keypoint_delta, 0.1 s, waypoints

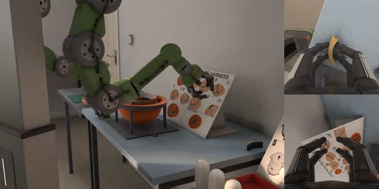R 261 259 1228, 63 64 43, -71 71 -1, 25, tips 18 -21 146, 18 20 146, -18 20 147, -18 -20 147. L -216 455 1563, 0 100 0, 63 0 77, 11, tips 19 14 147, 18 -13 147, -18 -14 147, -18 14 147. Base. Camera 1293, 0 22 98, 100 2 0

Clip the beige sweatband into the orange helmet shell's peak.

R500500500503497501497503499t500500500i500500500m500501500r500500500 L500500501492499491507500508t500475487i500535478m500535479r500465479 B500500500
